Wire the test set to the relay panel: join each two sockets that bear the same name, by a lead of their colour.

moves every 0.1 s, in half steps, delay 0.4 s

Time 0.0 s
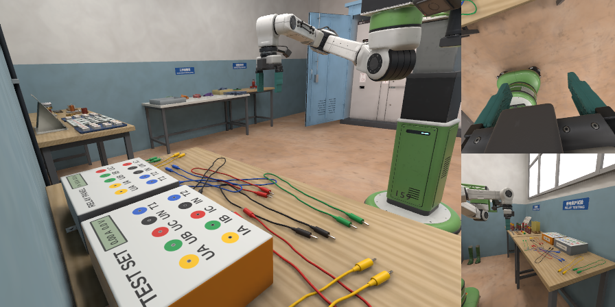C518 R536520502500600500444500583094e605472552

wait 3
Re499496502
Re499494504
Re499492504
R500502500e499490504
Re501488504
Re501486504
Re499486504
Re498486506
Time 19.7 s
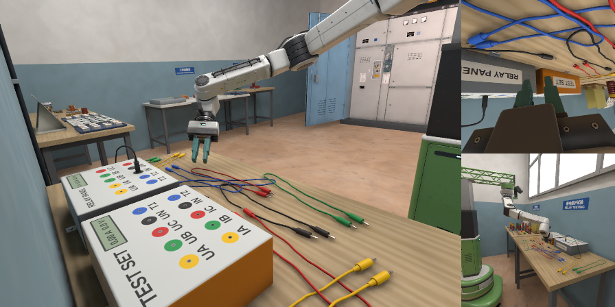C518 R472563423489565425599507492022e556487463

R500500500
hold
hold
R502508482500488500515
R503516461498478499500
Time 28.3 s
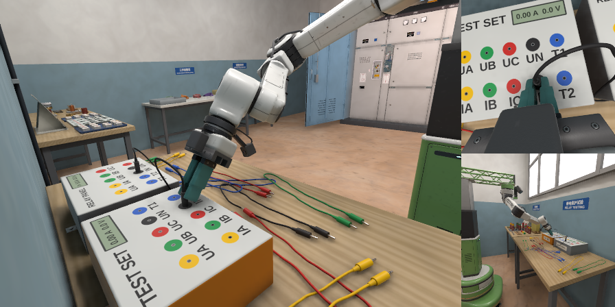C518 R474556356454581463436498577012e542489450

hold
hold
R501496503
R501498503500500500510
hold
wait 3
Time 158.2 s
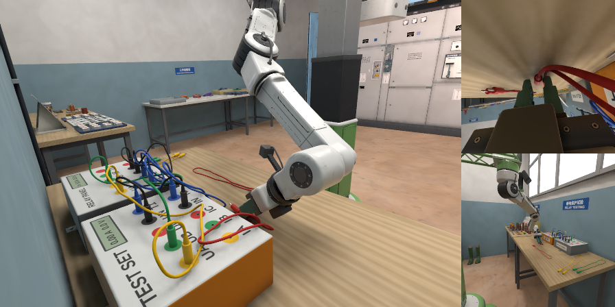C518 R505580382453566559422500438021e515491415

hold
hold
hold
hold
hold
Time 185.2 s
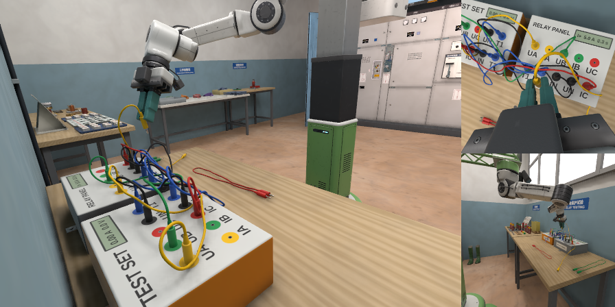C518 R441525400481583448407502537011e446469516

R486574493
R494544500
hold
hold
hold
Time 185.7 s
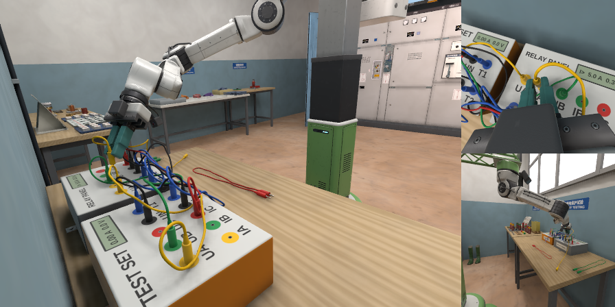C518 R427544384477574437406499534011e449486505

hold
hold
R499506502
R499512504
R499512504
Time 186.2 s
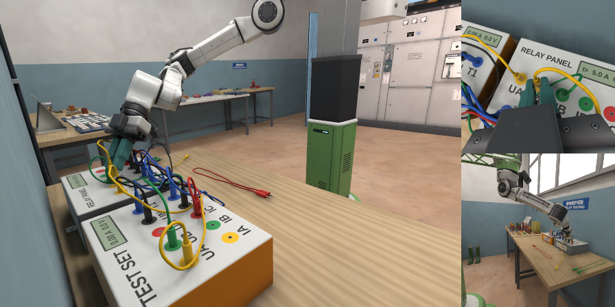C518 R427549384477574437406499534011e451490504

R499510502
R500510500
R503510499
R500508500
hold
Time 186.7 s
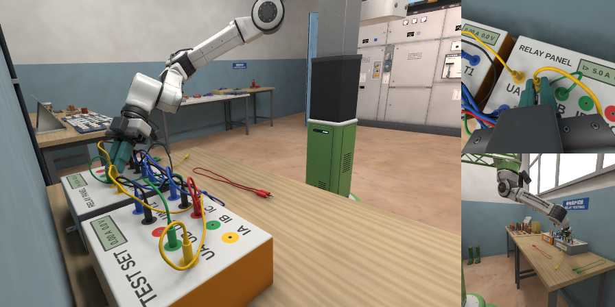C518 R426551385477574437406499534011e451491505

hold
R499512502
R501520503
R501528503
R501532503
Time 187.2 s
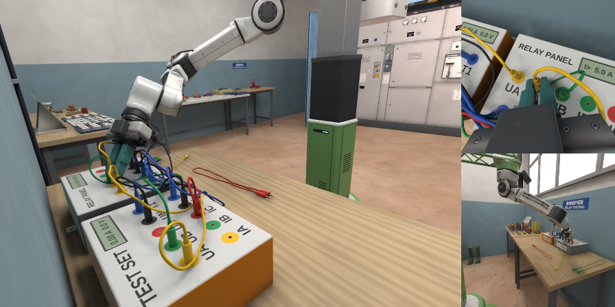C518 R426553385477574437406499534011e452492504

R501530503
R501522504
R501514504
R501504503
R499500502
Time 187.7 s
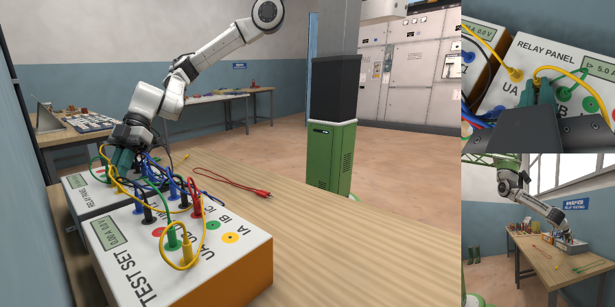C518 R426556385476573435406499534011e453495505

R499498502
hold
hold
R501516503e501502496
R501532504
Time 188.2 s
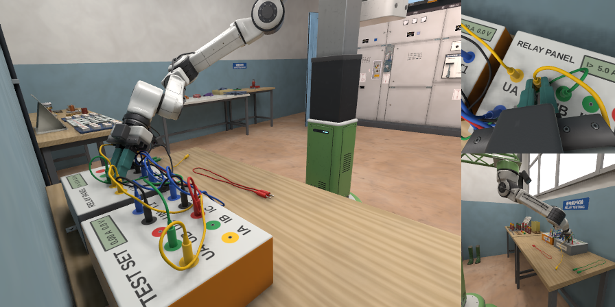C518 R426556385477574437406499534012e453495504

R501536504
hold
hold
hold
R501516504
R501502503
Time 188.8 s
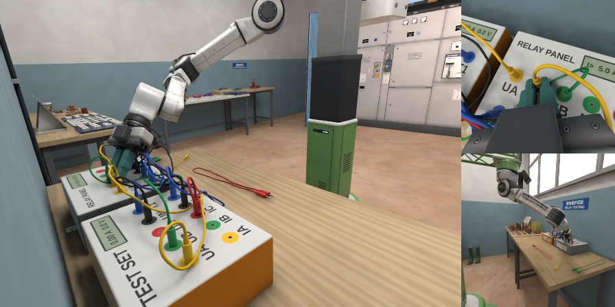C518 R426557385476572435406499533013e454496505

R499498502
R500496500
hold
hold
R499486502
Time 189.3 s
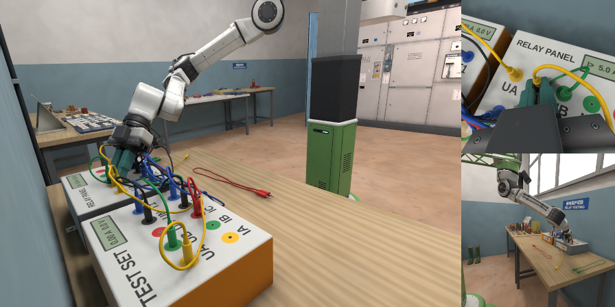C518 R426557385477574436406499534012e453495505

R499476502
R499466502
R500462500
R500470500
R502484501
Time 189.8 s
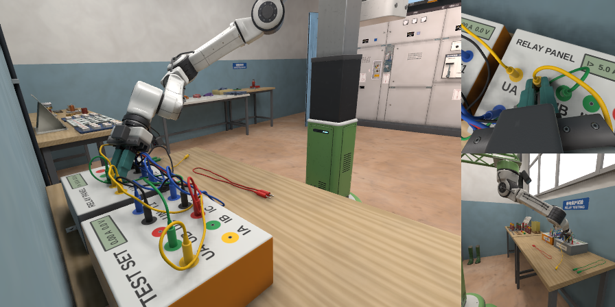C518 R426556385477575438406499534012e452494504

hold
hold
R500500500
hold
hold
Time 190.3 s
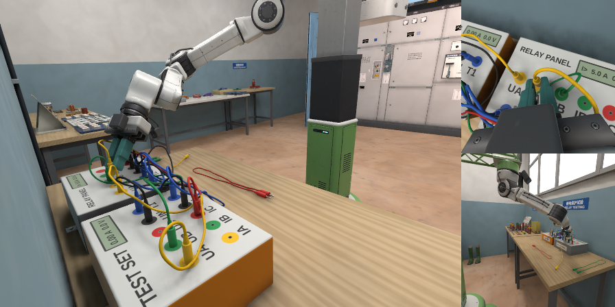C518 R426549385477574437406499534012e451490505

R501502496
R503504492
R503512492e500502489
R501518498
R497512516
R494504534
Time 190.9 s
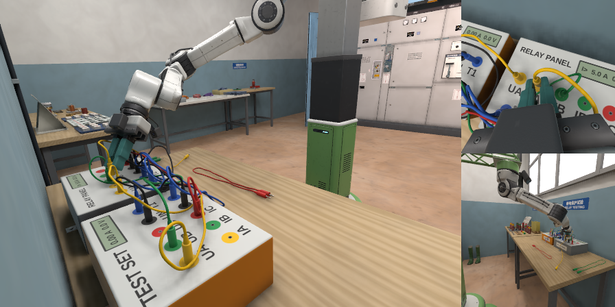C518 R426550384477574437406499534012e451490505

R491500543
R492500542
R492500542
R493498538
R493500525
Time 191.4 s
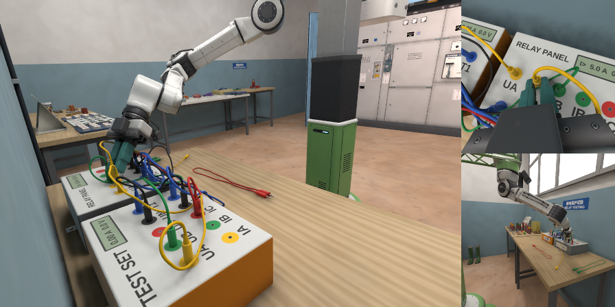C518 R426552388477574437406499534012e451491507

R499500504
R506498470e493496472
R514496443
R514496441
R511498457
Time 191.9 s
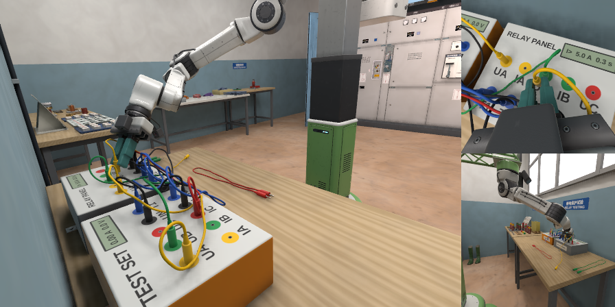C518 R424552396477574437406499534012e452490515

R505498479
hold
hold
hold
R501498503
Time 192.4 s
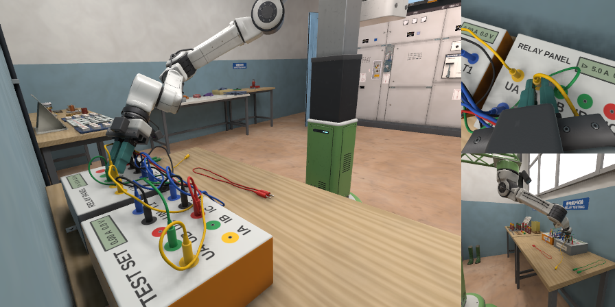C518 R426552385477575438406499534012e451491505

R502498507
R501502509
R501504503
R500504483
R496500463
R497500454
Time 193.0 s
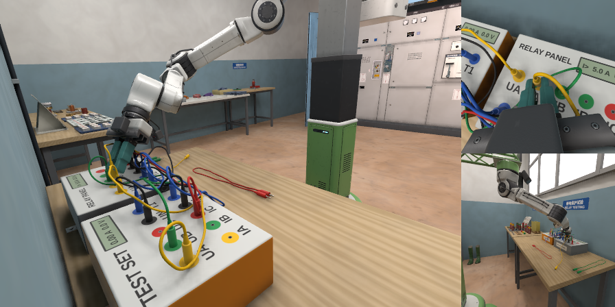C518 R427552386477574437406499534012e451491505

R496500456
R496498456
R497498461e498492457
R498498476
R499498497
